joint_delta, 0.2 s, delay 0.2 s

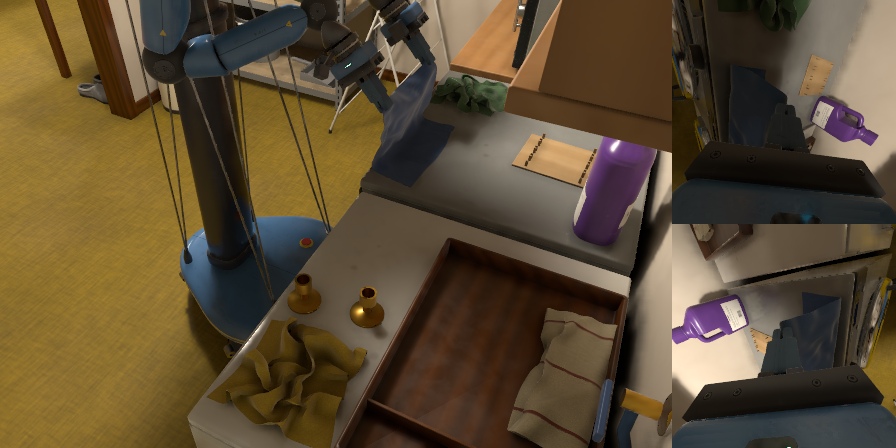R joints -33 -17 129 -22 -76 -59, 428 -88 1022, 67 0 -74, -74 0 -67, 2. L joints -19 -20 132 -14 -72 -71, 437 143 1022, 67 0 -74, 74 0 67, 2. Torso joints 795. Base. Camera 807 -1042 1610, -34 66 -67, 89 46 0

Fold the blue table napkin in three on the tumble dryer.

R526519442511545491501 L515522440507541495501 B500500500
